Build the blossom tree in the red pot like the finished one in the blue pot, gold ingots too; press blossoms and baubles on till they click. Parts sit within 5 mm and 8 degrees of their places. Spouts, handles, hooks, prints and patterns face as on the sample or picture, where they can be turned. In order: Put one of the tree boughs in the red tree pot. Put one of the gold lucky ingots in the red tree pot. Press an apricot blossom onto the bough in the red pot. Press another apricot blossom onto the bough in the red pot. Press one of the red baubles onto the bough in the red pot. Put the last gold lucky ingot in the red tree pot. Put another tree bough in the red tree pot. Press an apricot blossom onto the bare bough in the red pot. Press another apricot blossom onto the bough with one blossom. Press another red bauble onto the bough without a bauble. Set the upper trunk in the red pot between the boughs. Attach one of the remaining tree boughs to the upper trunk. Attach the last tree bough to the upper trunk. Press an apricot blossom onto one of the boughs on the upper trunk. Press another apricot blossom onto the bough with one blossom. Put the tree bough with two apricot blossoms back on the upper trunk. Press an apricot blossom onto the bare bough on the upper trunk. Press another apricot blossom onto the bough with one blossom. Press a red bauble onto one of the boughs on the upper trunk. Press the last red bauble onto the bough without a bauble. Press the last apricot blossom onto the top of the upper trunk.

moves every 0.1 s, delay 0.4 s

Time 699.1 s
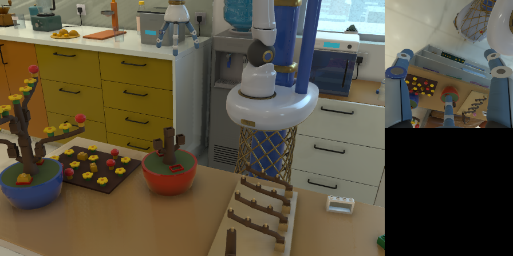C525 R487568572500600500584500446142t500418647i571541647m429541647e563496600

hold
B502500501
B507500502
B514501504
B521502507
B528502510
B533502511
B538502512
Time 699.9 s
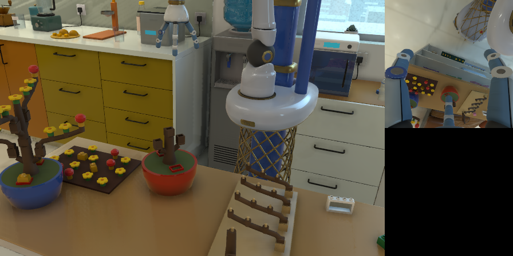C525 R487568571500600500585500447142t500418647i571541647m429541647e563496599

B542503514
B545503515
B547503515
B547503515
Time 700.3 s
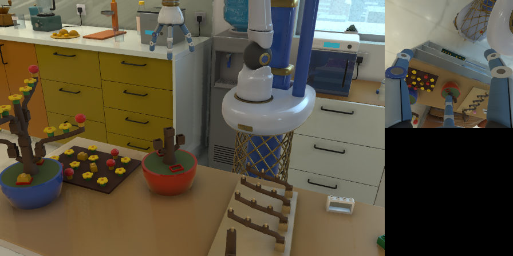C525 R482568557500600500586500449142t500418647i571541647m429541647e558496588

B547503516
B546503516
B542503514
B539503513
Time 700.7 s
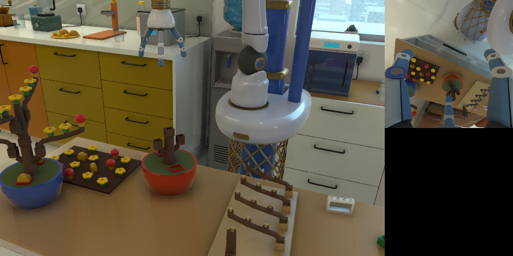C525 R475569535500600500588500453142t500418647i571541647m429541647e550496570

B535503511
B530502510
B523501508
B516501506
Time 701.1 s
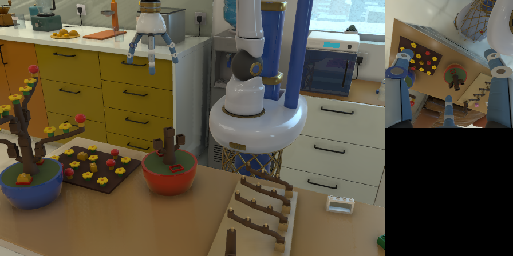C525 R470569513500600500590500457142t500418647i571541647m429541647e543496552

B509501503
hold
hold
hold
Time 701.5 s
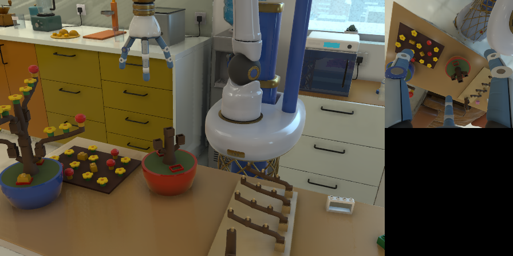C525 R467569499500600501592500460142t500418647i571541647m429541647e539496539

hold
hold
hold
R504502497500501500500t500502500i499499500m501499500
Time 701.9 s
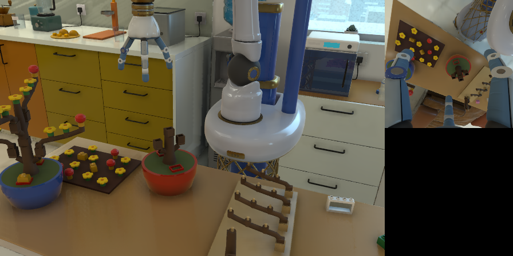C525 R467568498500600500592500460142t500418647i571541647m429541647e538496537

R509505493500503500500t500507500i494497500m506497500
R517510487500507500500t500512500i490494500m510494500
R524514481500510500500t500511500i490495500m510495500
R531518475500513500500t500509500i491495500m509495500
R536521470500516499500t500506500i491495500m509495500
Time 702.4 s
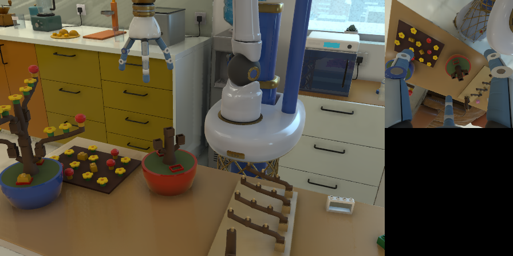C525 R468569497500600500591500459142t500419647i570540647m430540647e538496537

R537522469501518499500t500505500i491494500m509494500
R537522469501519499500t500505500i491495500m509495500
R536523470500519499500t500506500i491495500m509495500
R535523472500519499500t500507500i491495500m509495500
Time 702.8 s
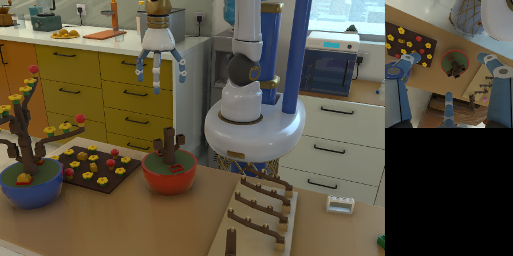C525 R480576488500600501583500444118t500433647i558534647m442534647e542495537

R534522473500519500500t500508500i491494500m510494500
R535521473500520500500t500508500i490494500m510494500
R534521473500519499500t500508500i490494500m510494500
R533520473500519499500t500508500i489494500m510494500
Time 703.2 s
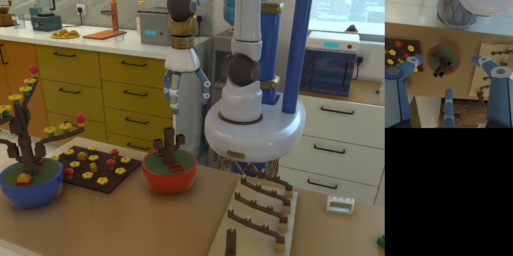C525 R496586475501600502564501423097t500439647i547528647m453528647e542496535

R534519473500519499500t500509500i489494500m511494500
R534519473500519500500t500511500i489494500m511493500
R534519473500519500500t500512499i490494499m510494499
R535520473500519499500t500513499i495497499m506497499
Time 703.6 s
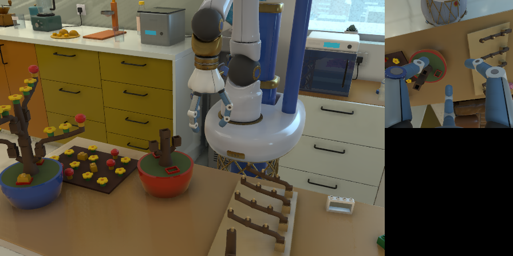C525 R511596463502600503540502408073t500449647i536521647m464521647e539496530

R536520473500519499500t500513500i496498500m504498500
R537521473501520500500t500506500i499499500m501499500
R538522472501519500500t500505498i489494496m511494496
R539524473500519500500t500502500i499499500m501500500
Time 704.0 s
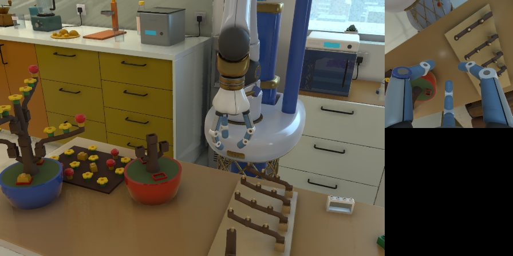C525 R527604452502600504512504401046t500462647i524514647m476514647e535498520

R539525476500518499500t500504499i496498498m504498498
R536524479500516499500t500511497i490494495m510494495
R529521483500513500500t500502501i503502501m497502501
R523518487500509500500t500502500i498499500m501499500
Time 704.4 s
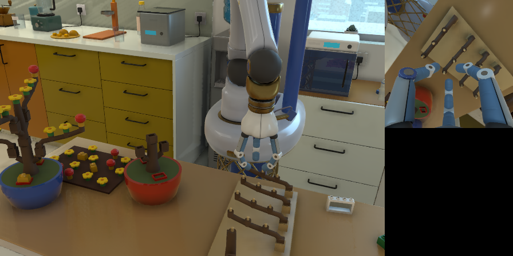C525 R543614440503600505483506402031t500472646i518511645m482510645e535504506

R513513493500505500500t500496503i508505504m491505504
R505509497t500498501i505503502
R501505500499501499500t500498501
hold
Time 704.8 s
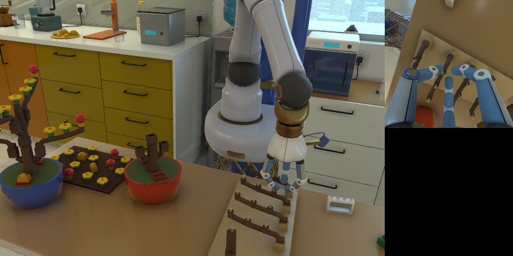C525 R558624432504600506462507408021t500478645i515509644m485509644e539511492

hold
R500499500
hold
hold
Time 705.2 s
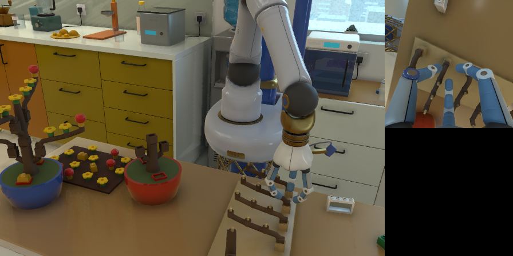C525 R561628431504600505459507409032t500476647i521512646m479512647e541513488

R498503502500500501500
R496507503
R497511503500500501500
R498514502
R500512501
R500508500
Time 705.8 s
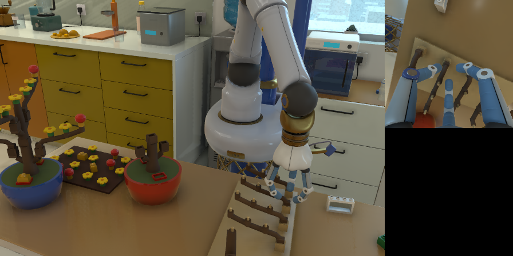C525 R560628431504600505459506409033t500475647i521512647m479513647e541513489

hold
hold
R500500500
hold
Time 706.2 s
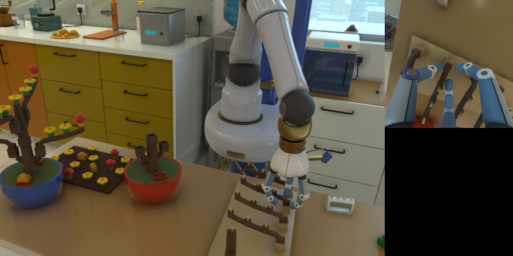C525 R559633432503600505459506409033t500475647i521512647m479513647e541515486

R500500500499501500500t500503500i498499500m503498500
R500500501500508501500t500509500i493496500m507496500
R500500502500514501500t500512500i490494500m511494500
R500500501500510500500t500504498i495497498m505497498
Rt500511494i486492492m515491491
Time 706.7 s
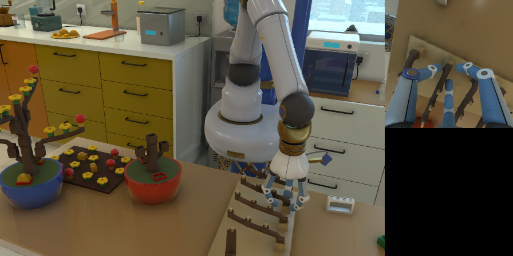C525 R559634432503600505459506409033t500475647i521512647m479513647e541515486

R500500500500501500500t500520487i477487482m524485481
Rt500524485i474485479m527484478
Rt500525485i476485481m523485482
Ri477484481m521485484
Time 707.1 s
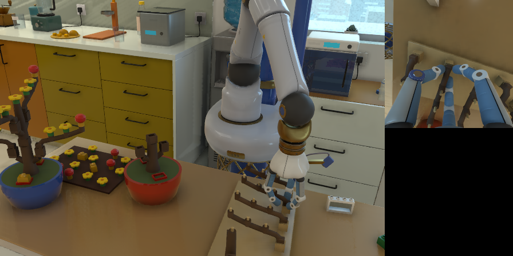C525 R560634432503600504447505415017t500483647i514508647m486509647e543515487

R499499500499499497500i478483482
R499498500498498494500m520484484
R499496500498499495500
R499495500i479481481
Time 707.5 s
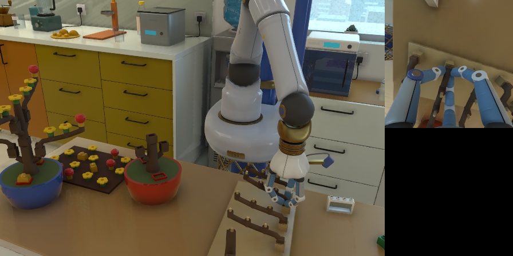C525 R560634432503600504446505416008t500485645i508507643m493507642e543515487

R500495500
R500495500
hold
hold
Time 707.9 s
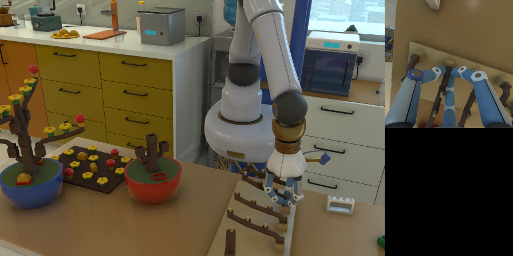C525 R559634432509600502448507415007t500485645i508507643m493506643e540514488

Ri480480481m519484484
hold
R500499501
R499495501t500525485i480480481m518484485
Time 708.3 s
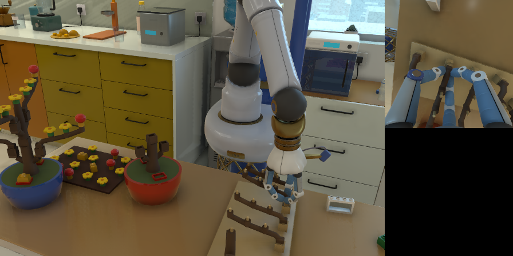C525 R559632432509600502448507415007t500485645i508507643m493506643e539513489

R499490500500499499500
R495486501
R488485502500497500500
R477483505500494501500t500525484i481479481m518485485
R467482507500491501500
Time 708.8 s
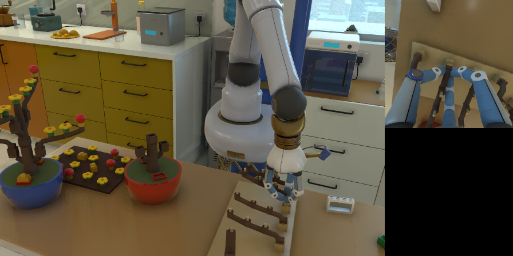C525 R559631432509600502448507415007t500485645i508507643m493506643e539513489

R458480508500489500500
R454478509500488500500
R452477509500487500500i481478480m517485486
R452477509500487501500
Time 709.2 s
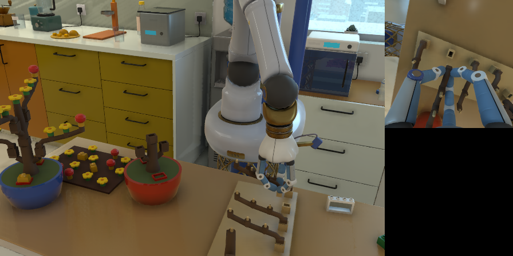C525 R552624434509600502454506412007t500485645i508507643m493506643e537510494

R452478509501487501500
R452478510501487501500e485498513
R452478509500487500500m516485487
R451477509500487500500
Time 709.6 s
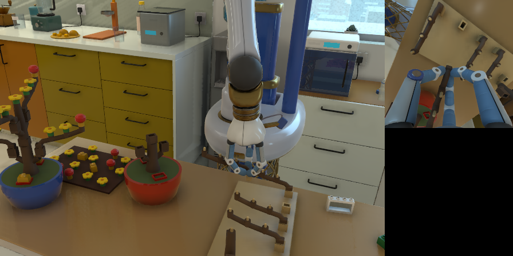C525 R532614437509600503471506404007t500485645i508507643m493506643e530506502

R452477509501488501500i482477480
R453477509501489501500
R453478510501489500500i482477481m515486488
R453478511501490500500
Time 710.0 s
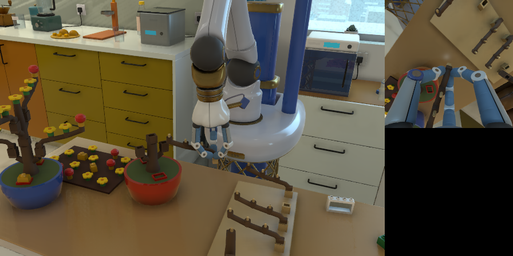C525 R511604441509599505490506401007t500485645i508507643m493506643e524505508

R452482512500491501500
R451487513500491501500
R454496513501493501500
R460505512501494501500
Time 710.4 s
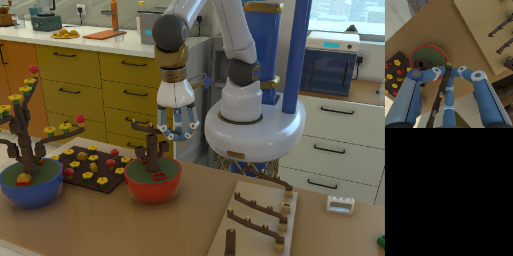C525 R490594445508599507507507400007t500485645i508507643m493506643e519505511

R473513508500495500500i483476481m514486489
R484519505500497500500
R493517502500498501500
R498512501
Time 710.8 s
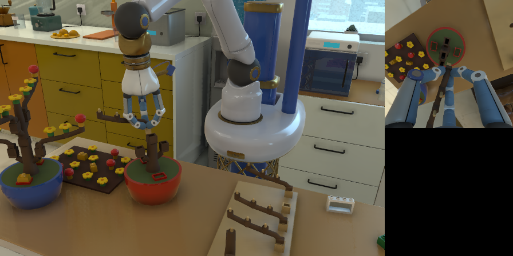C525 R470590450506599509519507402007t500485645i508507643m493506643e511508511

hold
R501501500t500526483i483475480m513486489
hold
hold
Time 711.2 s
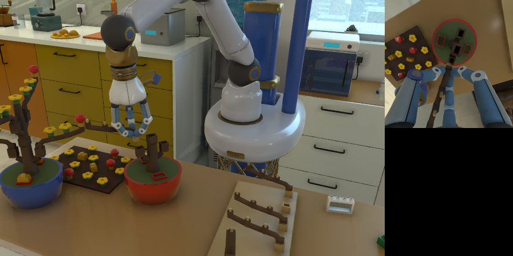C525 R463597452506599509524507403007t500485645i508507643m493506643e506511510

R500500500m512486490
hold
hold
R503503499500499501500i484474480
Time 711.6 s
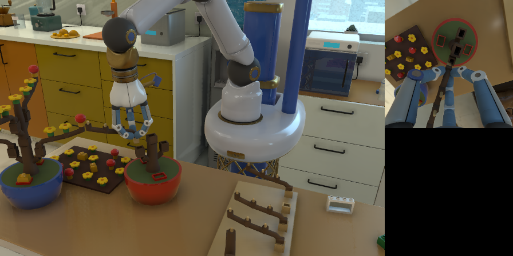C525 R464598452506599509524507403007t500485645i508507643m492506643e506511510

R506506498499498502500
R506507498499498502500
R504507499499499501500
R501507500
R500508500i484475481m511487491
R500509500
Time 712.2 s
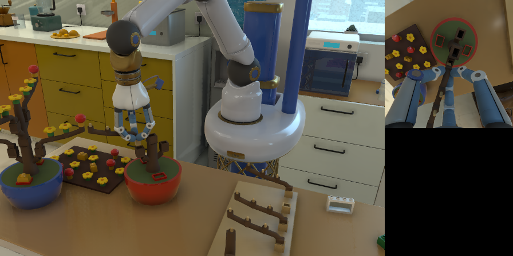C525 R465600452504600508525507404008t500484645i508506643m492506643e507511510

R500509500
R500509500
R500508500
R500506500
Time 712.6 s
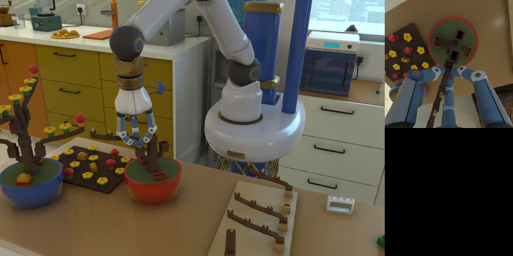C525 R466603451503600508526506404008t500484645i508506643m492506643e507511510

hold
R499502500
R499500500t500527482m510486491
R500499500
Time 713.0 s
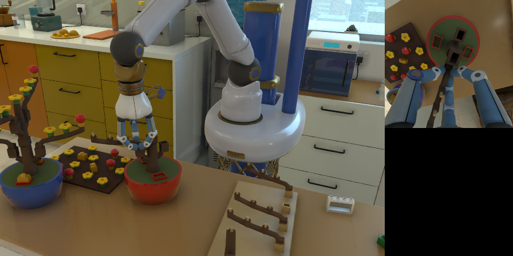C525 R466606451503600508526506404008t500484645i508506643m492505643e506512509

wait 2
Rt500515492i490488491m505493496
Rt500500501i499500500m501500500
Rt500499500i501500500m499500500
R499500500t500499500i501501500m499500500
Rt500499499i501501499m499500499
Rt500498499i502501499m498501499
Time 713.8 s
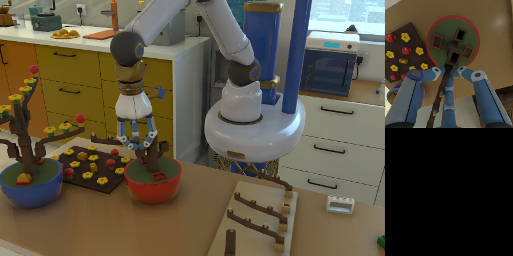C525 R466606451503600508526507404008t500484645i508506643m492506643e506512509

Rt500494500i508504501m491504501
Rt500493501i509504503m487505503
Rt500496501m488505503
Ri505502502m494502502
R501499500500498500500
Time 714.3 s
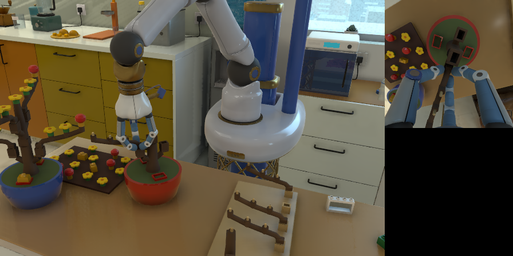C525 R466606451503600508526507404014t500481645i511508643m490508643e506512509

R501499500500495500500
R500499500500492500500
R500499499500490499500
R500496499500492499500
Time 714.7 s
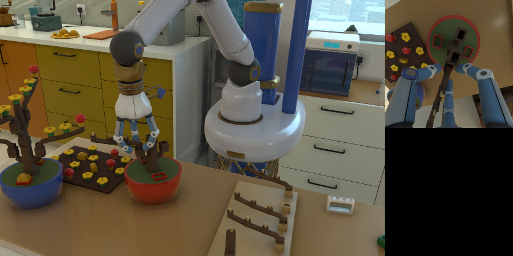C525 R466606452503600508526506404032t500475646i520512646m478512646e506512509

R500491500500496500500
R500484500
R499477499499501500500
R496474504499505500500
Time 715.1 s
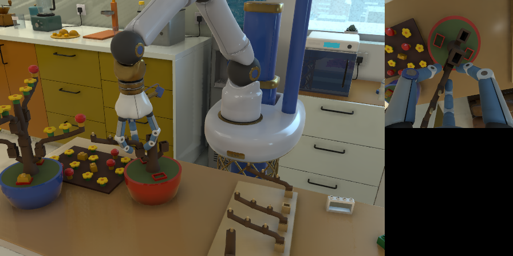C525 R466605451503600508536506407033t500476646i521512646m478512646e506512509

R491475513499509501500
R485485522499512501500
R481499529499515501500
R477511531499517501500
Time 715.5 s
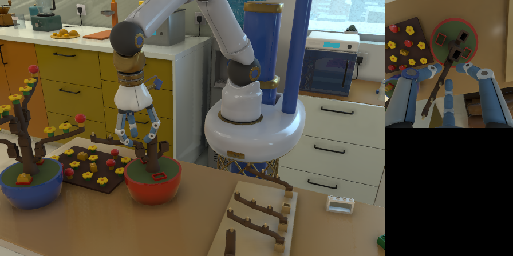C525 R466599451503600507539506408033t500476646i521512646m478512646e507510511

R476517529499518502500
R475521526499519502500
R475523523499519501500
R474524521499519501500
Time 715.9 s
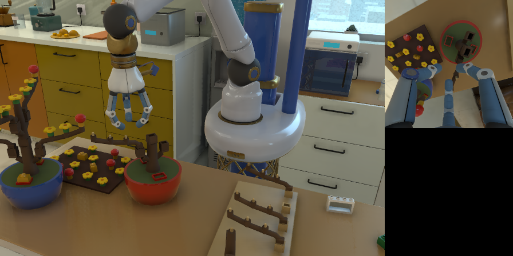C525 R460593460502600505523504403033t500476646i521512646m478512646e509507516

R475525518499518501500
R475527516499518501500e481512501
R474530514500519501500e479514499
R474532512500519501500
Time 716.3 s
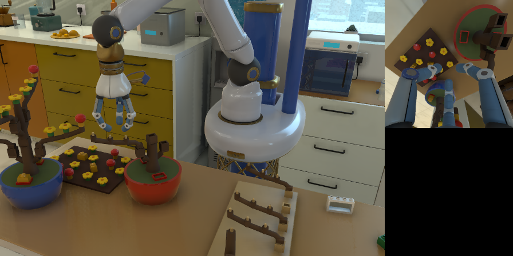C525 R449601471502600503494503400033t500476646i521512646m478512646e506508518

R476533509499517502500
R479531507499515502500
R482527505499512501500
R488521503500508500500
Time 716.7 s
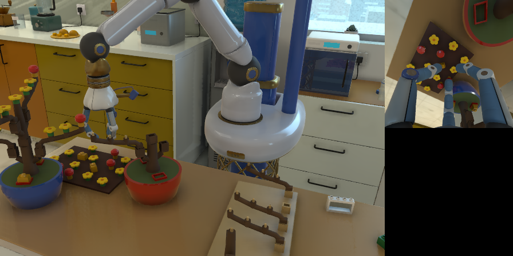C525 R437613478501600502467502406033t500476646i521512646m478512646e497514518

R494515501500504501500
R498508500
hold
R500500500500500500500
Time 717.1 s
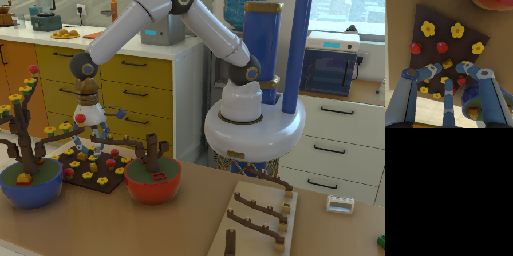C525 R428627481500600501446501416033t500476646i521512646m478512646e489522515

hold
hold
hold
R501505500
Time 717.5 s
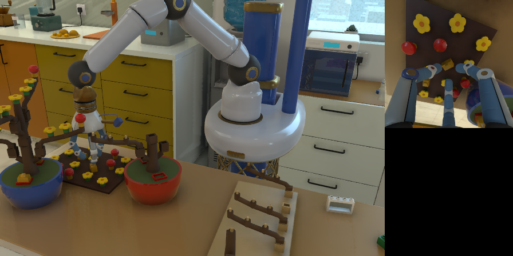C525 R426631481500600501443500418033t500476646i521512646m478512646e487524514

R501511500
R501514500
R501515500
R500512500
R500508500
R500504500
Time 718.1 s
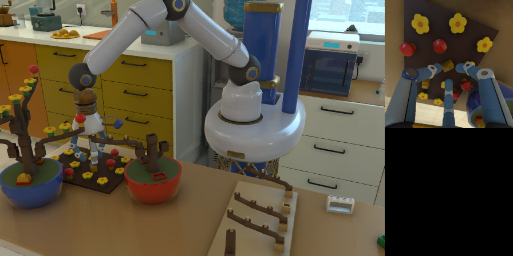C525 R427634481500600501443500418033t500476646i521512646m478512646e486525514

hold
hold
hold
Rt500504500i497498500m504498500
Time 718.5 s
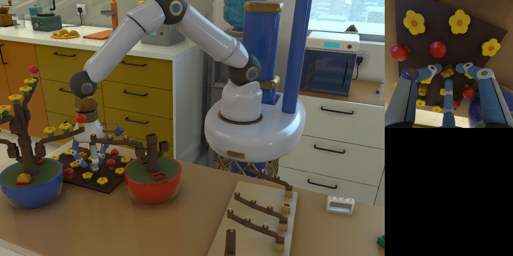C525 R427639481500600501443501418033t500476646i521512646m478512646e484528513

hold
Ri496498500m504498500
Rt500504500i496498500m504498500
Ri496498500m504498500
R500499500t500505498i493496497m508496497
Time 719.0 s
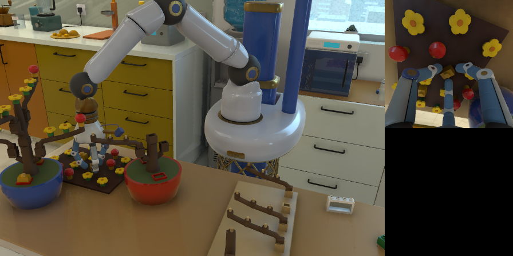C525 R427639481500600501443500418030t500477646i520512646m480511646e484528513

R500494500t500501500i499499500m501499500
R501488500500501500500t500503499i495497498m505497498
R506479498501505500500t500509496i489494494m511493494
R511471496502509501500t500514493i483490490m517490489
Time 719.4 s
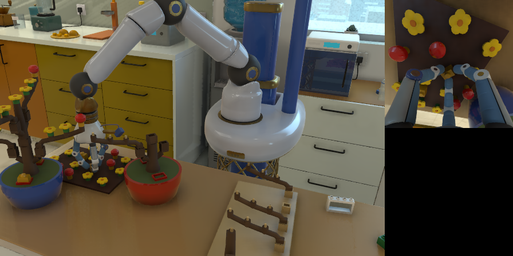C525 R427639481500600501443500418020t500482646i515509646m484509647e484528513

R517464493503513501500t500512494i486492492m515491491
R523460490503517501500t500511495i488493493m514492492
R525460487503518502500m513492493
R525463487504518503500
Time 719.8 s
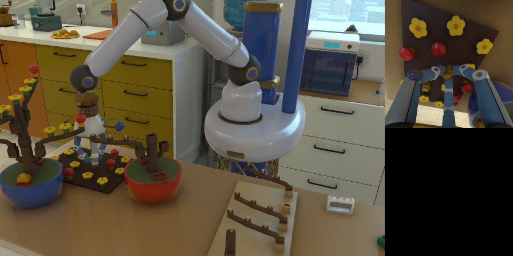C525 R428632481500600502439501421016t500483645i513508645m486508646e487525513

R524466486504518503500
R524468485503519502500
R524470484502519503500
R525472482502518503500t500509496i489493494
